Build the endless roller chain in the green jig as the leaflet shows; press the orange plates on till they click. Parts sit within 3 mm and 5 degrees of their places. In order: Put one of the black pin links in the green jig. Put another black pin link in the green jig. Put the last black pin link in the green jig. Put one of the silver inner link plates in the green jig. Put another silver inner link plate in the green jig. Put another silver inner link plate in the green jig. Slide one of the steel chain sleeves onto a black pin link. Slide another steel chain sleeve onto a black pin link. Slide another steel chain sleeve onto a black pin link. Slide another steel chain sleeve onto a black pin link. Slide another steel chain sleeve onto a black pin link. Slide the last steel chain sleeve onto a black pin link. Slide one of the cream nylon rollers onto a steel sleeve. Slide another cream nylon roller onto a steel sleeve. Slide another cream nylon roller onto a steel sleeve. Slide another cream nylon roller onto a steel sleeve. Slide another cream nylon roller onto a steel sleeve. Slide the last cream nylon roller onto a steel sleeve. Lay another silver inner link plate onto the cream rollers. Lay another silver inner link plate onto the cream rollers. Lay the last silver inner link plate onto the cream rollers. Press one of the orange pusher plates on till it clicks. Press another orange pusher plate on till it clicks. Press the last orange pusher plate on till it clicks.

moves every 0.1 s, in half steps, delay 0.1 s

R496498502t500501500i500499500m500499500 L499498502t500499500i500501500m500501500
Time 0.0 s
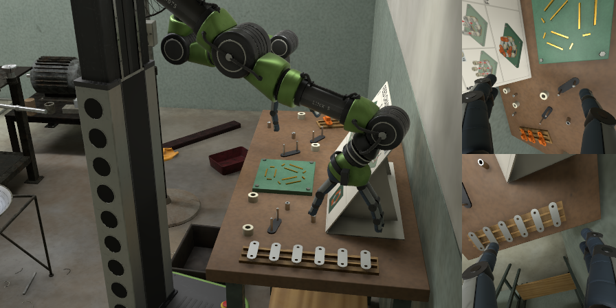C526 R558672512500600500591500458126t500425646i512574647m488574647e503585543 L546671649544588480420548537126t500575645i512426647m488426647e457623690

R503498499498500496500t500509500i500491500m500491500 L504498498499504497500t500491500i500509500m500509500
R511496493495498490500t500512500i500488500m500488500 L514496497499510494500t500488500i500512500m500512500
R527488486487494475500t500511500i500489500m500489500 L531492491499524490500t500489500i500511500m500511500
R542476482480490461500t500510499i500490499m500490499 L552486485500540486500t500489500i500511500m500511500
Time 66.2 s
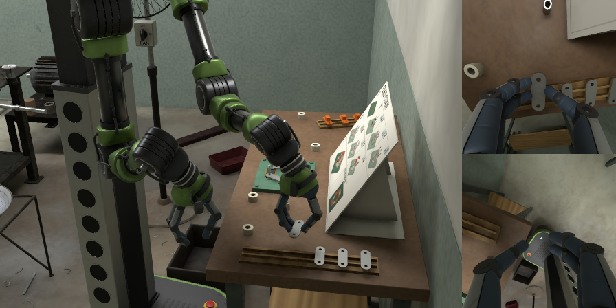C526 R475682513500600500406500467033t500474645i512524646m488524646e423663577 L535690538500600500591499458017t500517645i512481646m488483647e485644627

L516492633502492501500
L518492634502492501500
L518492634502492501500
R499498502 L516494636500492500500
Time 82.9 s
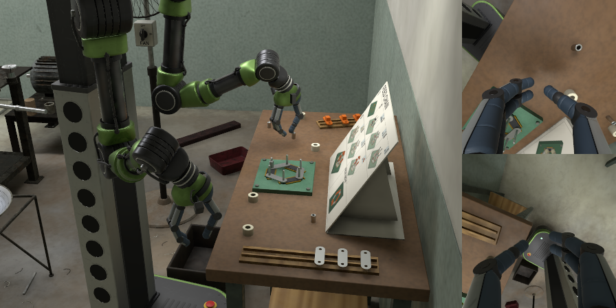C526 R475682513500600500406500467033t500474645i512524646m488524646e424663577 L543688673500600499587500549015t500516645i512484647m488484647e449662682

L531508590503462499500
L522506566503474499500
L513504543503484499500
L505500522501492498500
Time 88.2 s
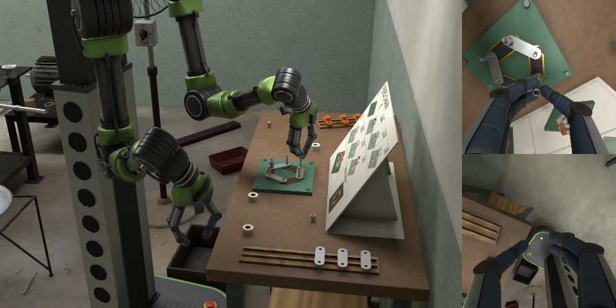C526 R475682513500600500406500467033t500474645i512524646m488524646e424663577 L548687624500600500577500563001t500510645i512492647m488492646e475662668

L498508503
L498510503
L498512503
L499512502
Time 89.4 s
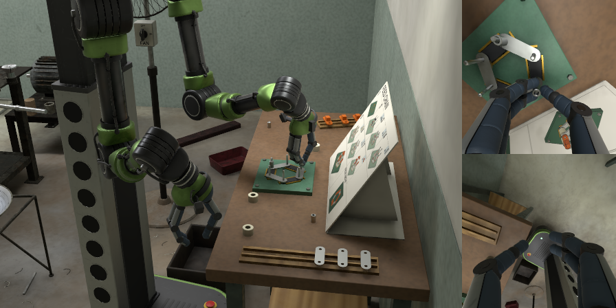C526 R475682513500600500406500467033t500474645i512524646m488524646e424663577 L548693624500600500577500563001t500510645i512492647m488492646e474662669

L499512502
L499512502
L499510502
hold
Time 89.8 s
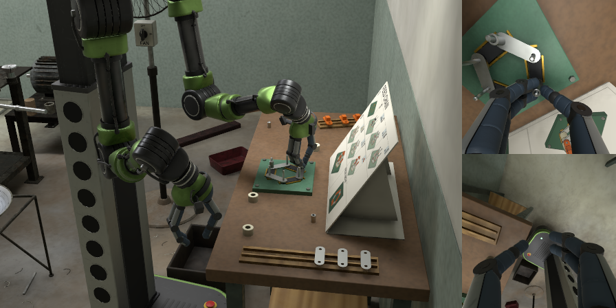C526 R475682513500600500406500467033t500474645i512524646m488524646e424663577 L548696624500600500578499563001t500510645i512492647m488492646e473662670

L499502502
hold
hold
Lt500497499m500502499
L499498502t500501500i500499499m500499500
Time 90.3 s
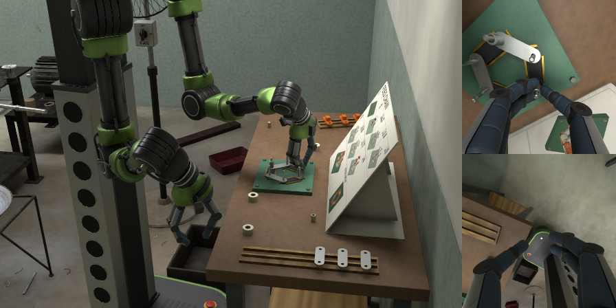C526 R475682513500600500406500467033t500474645i512524646m488524646e424663577 L548696624500600500578499563001t500510645i512492647m488492646e473662670

Lt500505500i500494499m500494500
Lt500506500i500493500m500493500
Lt500506500i500493500m500493500
L497498501t500503500m500496500
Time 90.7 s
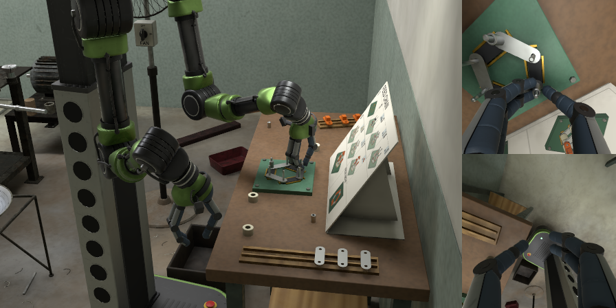C526 R475682513500600500406500467033t500474645i512524646m488524646e424663577 L548696625500600500578499563013t500516645i512485646m488485646e473662670

Li500499500m500499500
L497496501
L499488502
L499474502
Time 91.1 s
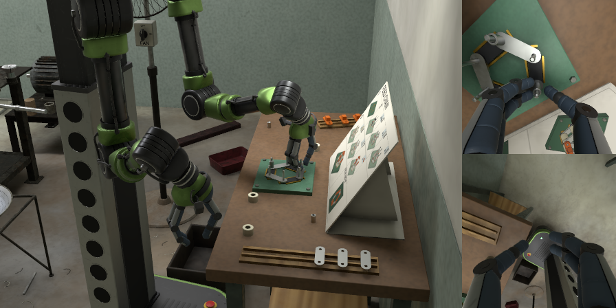C526 R475682513500600500406500467033t500474645i512524646m488524646e424663577 L548696624500600500578499563015t500517645i512484646m488484646e473662670

L499456497
L499444490
L500450462500498500500
L500466432500496500500
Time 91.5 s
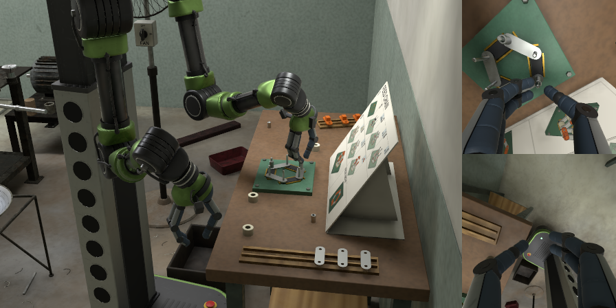C526 R475682513500600500406500467033t500474645i512524646m488524646e424663577 L548687622501600500577499563015t500517645i512484646m488484646e476662667

L502486400500494500500
L503500379500492500500
L502508369499492502500
L501510366497490501500
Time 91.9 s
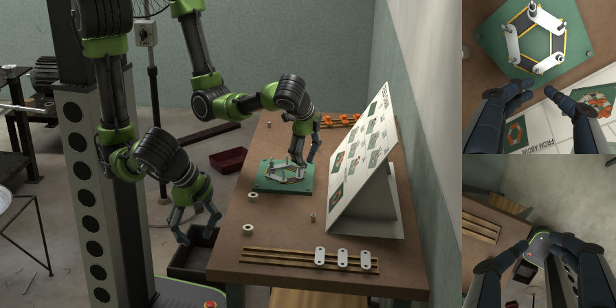C526 R475682513500600500406500467033t500474645i512524646m488524646e424663577 L549686603500600501575499567015t500517645i512484646m488484646e483658654

L500510368497490501500
L502510369498490499500
L503508372498492499500
L502508376498492499500
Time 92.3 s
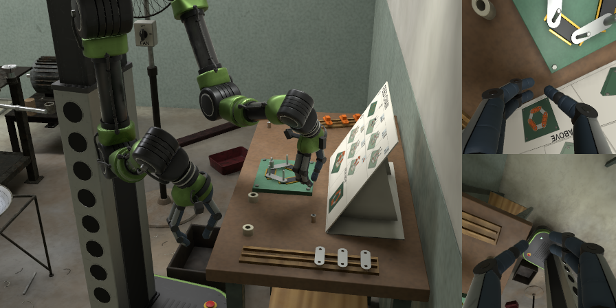C526 R475682513500600500406500467033t500474645i512524646m488524646e424663577 L549689580500600500571499571015t500517645i512484646m488484646e490650638

L500508394
L500506413497494501500
L499504441
L500500462
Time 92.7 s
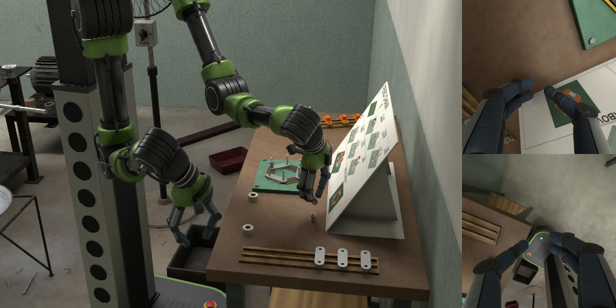C526 R475682512500600500406500467033t500474645i512524646m488524646e423663577 L549690563500600500568500573015t500517645i512484646m488484646e494640625

L499500483
L499498494500500500500
hold
hold
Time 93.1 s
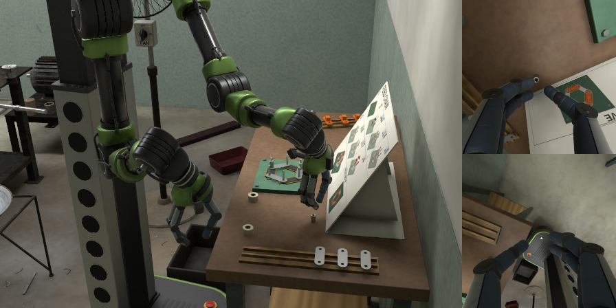C526 R475682513500600500406500467033t500474645i512524646m488524646e423663577 L549690561500600500568500573015t500517645i512484646m488484646e495638623

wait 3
L500500504
hold
L501498506
L501498503
hold
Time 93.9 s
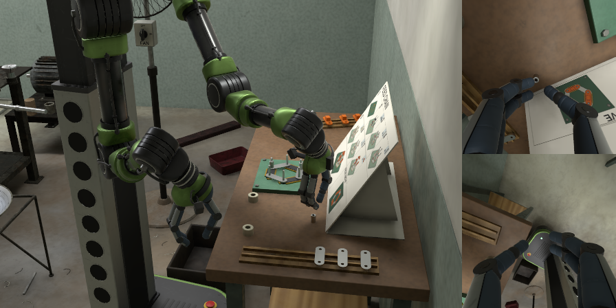C526 R475682513500600500406500467033t500474645i512524646m488524646e423663577 L549690561500600500568500573015t500517645i512484646m488484646e495638623

L499498502
hold
L498502503
L496510502
L494522501
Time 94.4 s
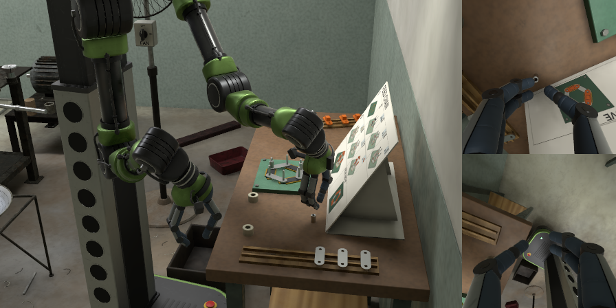C526 R475682513500600500406500467033t500474645i512524646m488524646e423663577 L550691561500600500568500573015t500517645i512484646m488484646e495638623

L494536499
L494546499500502500500
L496546500
L496536502
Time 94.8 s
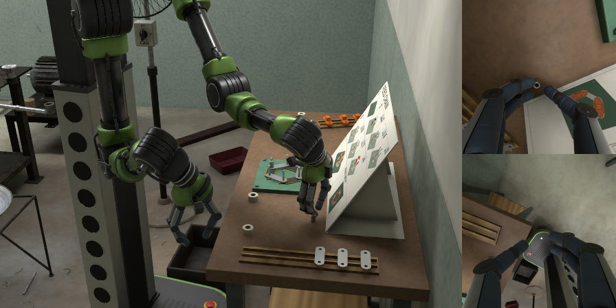C526 R475682513500600500406500467033t500474645i512524646m488524646e423663577 L549698560500600500569500573015t500517645i512484646m488484646e494638623

L498524503
L498514503t500496500i500505500m500505500
L499506502498498499500
Lt500496500i500505500m500505500
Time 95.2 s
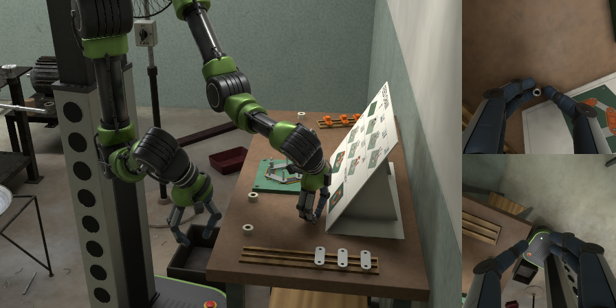C526 R475682513500600500406500467033t500474645i512524646m488524646e423663577 L549702560500600500569500573009t500514645i512487647m488487647e494638623

Lt500496500i500505500m500505500
Lt500496500i500505500m500505500
Lt500496500i500505500m500505500
Lt500499499i500501499m500501499
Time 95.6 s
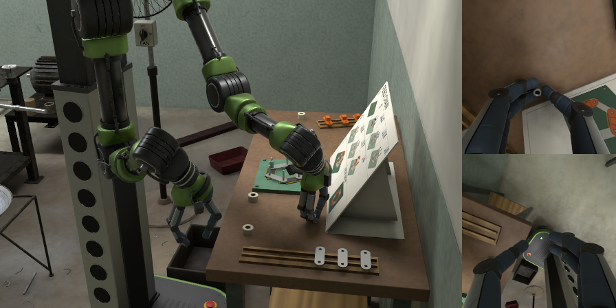C526 R475682513500600500406500467033t500474645i512524646m488524646e423663577 L549702560500600499568500573003t500511646i512491647m488491647e494638623

Lt500496498i500503498m500502498
hold
Lt500495498i500504498m500503499
L500492504i500504499
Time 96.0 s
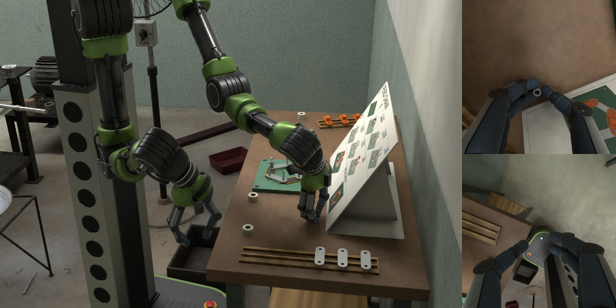C526 R475682513500600500406500467033t500474645i512524646m488524646e423663577 L549702560500600500568500573002t500511645i512491646m488492646e494638623

L500480504
L499462509
L498442518500504500500
L496436540500508500500
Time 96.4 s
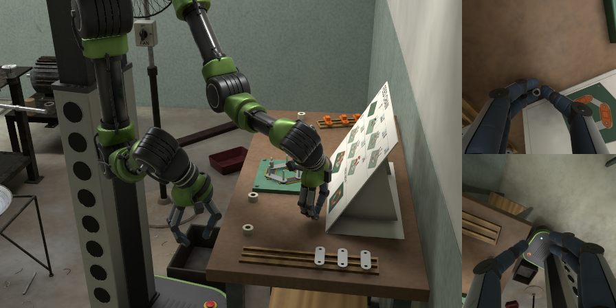C526 R475682512500600500406500467033t500474645i512524646m488524646e423663577 L549696561500600499568500573001t500510645i512491647m488492646e494639624

L494442570500512500500
L491456601500514500500
L490470621500518500500
L490478633502520501500
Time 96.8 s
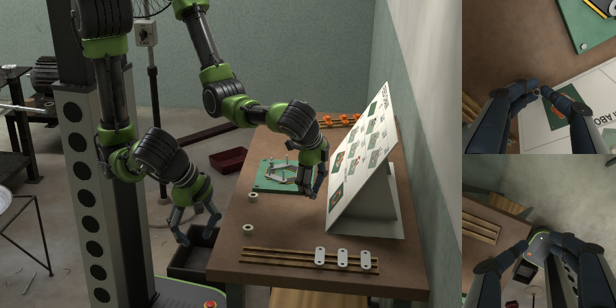C526 R475682512500600500406500467033t500474645i512524646m488524646e423663577 L548688573500600499573500568001t500510645i512491647m488493646e491646632

L489482637503522499500
L489482635503520499500
L490484628500518500500
L491488615500516500500t500497499i500505498
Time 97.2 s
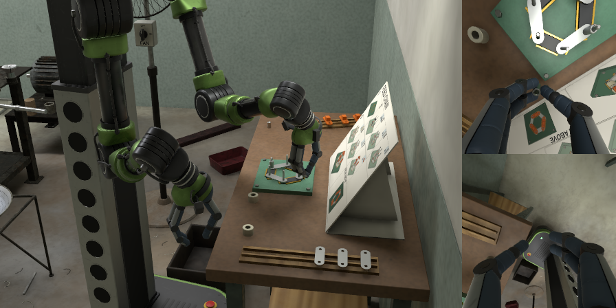C526 R475682513500600500406500467033t500474645i512524646m488524646e424663577 L546685598500600500582500558001t500510645i512491647m488493646e482658653

L493496597500512500500
L494504570503508499500
L494514539
L497514517500502500500
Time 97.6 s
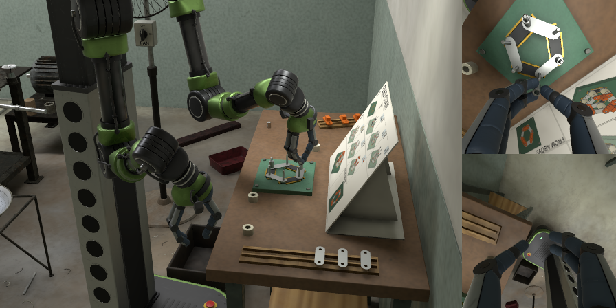C526 R475682513500600500406500467033t500474645i512524646m488524646e424663577 L545685612500600500585500553001t500510645i512491647m488493646e477661663

L498510503500502500500
L499504502
hold
hold
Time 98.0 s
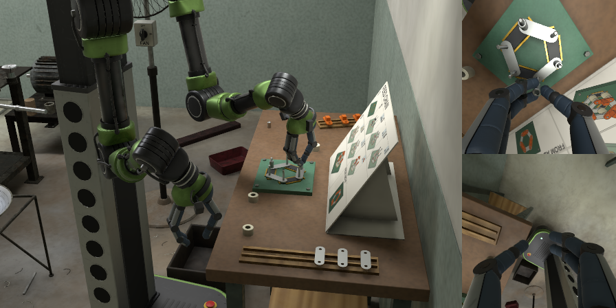C526 R475682513500600500406500467033t500474645i512524646m488524646e424663577 L545687612500600500585500552001t500510645i512491647m488493646e477661664

hold
L500500500
L500502500
L500506500
L499510502
L499512502
L499512502
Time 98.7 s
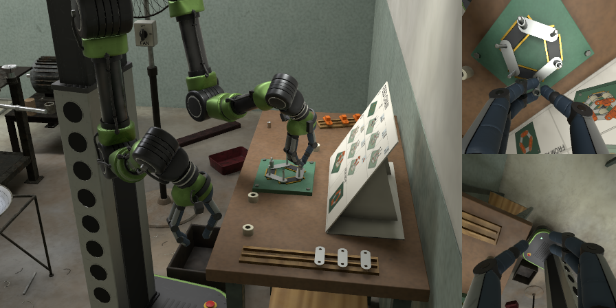C526 R475682513500600500406500467033t500474645i512524646m488524646e424663577 L545688612500600500585500552001t500510645i512491647m488493646e476661664

L499512502
L499512502
L499510502
L499510502i500505498m500501500
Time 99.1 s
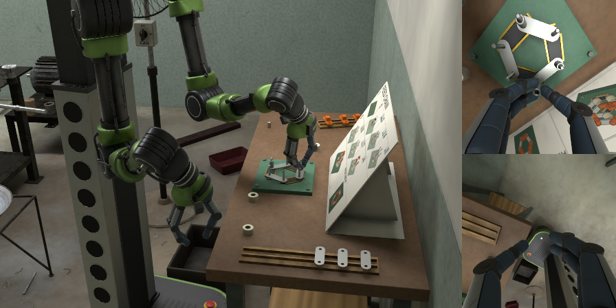C526 R475682513500600500406500467033t500474645i512524646m488524646e424663577 L545690612500600500585500552001t500510645i512491647m488493646e476661664

L499510502
L499512502
L499512502
L499512502t500498500
